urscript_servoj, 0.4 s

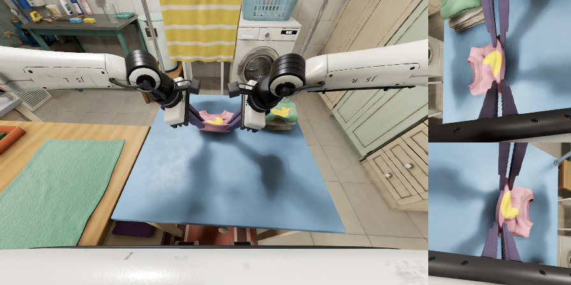R joints 109 35 -114 110 -96 49 -10, 508 -59 859, 35 32 -88, 94 -10 33, 8. L joints 103 36 -107 106 -93 51 -20, 519 49 860, 32 -37 -88, -94 -2 -33, 8. Torso joints 266. Base. Head 0 52. Camera 145 0 1228, 61 0 -79, 0 -100 0
servoj([1.9024, 0.6176, -1.9814, 1.9237, -1.6747, 0.8616, -0.1660]) # right
rq_move(239) # right
servoj([1.7967, 0.6296, -1.8637, 1.8473, -1.6310, 0.8965, -0.3540]) # left
rq_move(239) # left
set_torso([0.266])
set_base([0.000, 0.000, 0.0000])
set_head([0.0012, 0.9093])

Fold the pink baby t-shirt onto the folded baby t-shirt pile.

servoj([1.9665, 0.6248, -1.9850, 1.9656, -1.7717, 0.8593, -0.0767]) # right
rq_move(240) # right
servoj([1.8563, 0.6480, -1.8698, 1.8923, -1.7208, 0.8686, -0.2768]) # left
set_base([0.000, 0.000, -0.0003])
